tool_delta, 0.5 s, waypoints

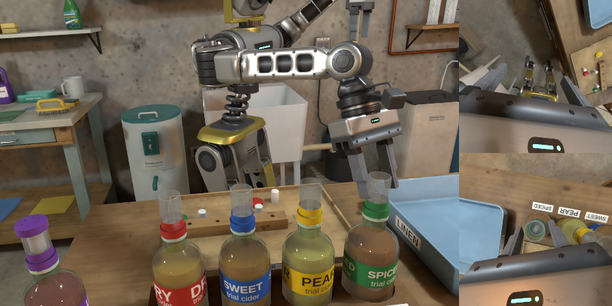R 230 284 512, 19 92 -35, -88 0 -47, 51. L 403 101 1157, 0 100 0, -57 0 -82, 110. Base. Camera 529, -2 38 92, 100 5 0

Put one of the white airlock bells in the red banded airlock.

R512512443500500500487 L500500501 B500500500
